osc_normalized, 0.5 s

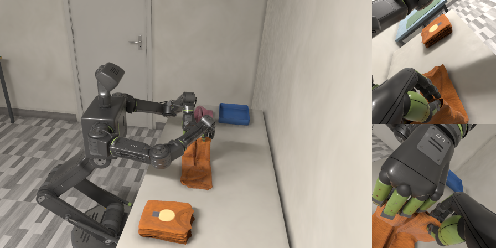R 548 1 944, 3 16 -99, 8 98 17, 0, tips 16 43 122, 22 58 126, 3 57 125, -13 51 122, -27 52 110. L 446 7 942, 0 3 -100, -9 100 3, 0, tips 15 -42 122, 22 -56 125, 4 -55 124, -13 -51 122, -27 -53 110. Base. Camera 448 -1481 1827, 0 88 -47, 100 2 4

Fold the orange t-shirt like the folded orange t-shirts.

[0.000, -0.087, 0.009, 0.013, -0.003, 0.000, 1.00, 0.000, 0.000, 0.000, 0.000, 0.000, 0.000, 0.000, 0.000, 0.000, 0.000, 0.000, 0.000, 0.000, 0.000, 0.000, 0.002, -0.080, 0.009, 0.016, 0.004, 0.001, 1.00, 0.000, 0.000, 0.000, 0.000, 0.000, 0.000, 0.000, 0.000, 0.000, 0.000, 0.000, 0.000, 0.000, 0.000, 0.000, 0.000, 0.000, 0.000]
